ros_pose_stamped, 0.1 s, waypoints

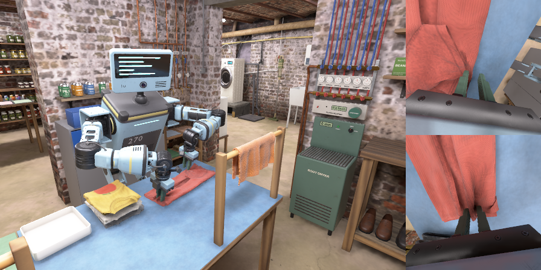R 508 -173 844, -21 0 -98, 97 9 -21, 16. L 369 122 851, -20 0 -98, -97 -11 20, 22. Base. Camera 1307 -733 1478, -65 69 -32, 73 69 1
right_pose: {position: {x: 0.5077, y: -0.1734, z: 0.8442}, orientation: {x: -0.669, y: -0.735, z: 0.070, w: 0.080}}
right_gripper: {position: 0.0163}
left_pose: {position: {x: 0.3686, y: 0.1221, z: 0.8511}, orientation: {x: 0.740, y: -0.665, z: -0.075, w: 0.066}}
left_gripper: {position: 0.0224}
base: {forward: 0.0000, left: 0.0000, turn_left: 0.000}

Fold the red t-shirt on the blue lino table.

right_pose: {position: {x: 0.5066, y: -0.1732, z: 0.8522}, orientation: {x: -0.670, y: -0.736, z: 0.065, w: 0.075}}
right_gripper: {position: 0.0213}
left_pose: {position: {x: 0.3663, y: 0.1214, z: 0.8602}, orientation: {x: 0.741, y: -0.665, z: -0.073, w: 0.066}}
left_gripper: {position: 0.0274}
base: {forward: 0.0000, left: 0.0004, turn_left: 0.000}
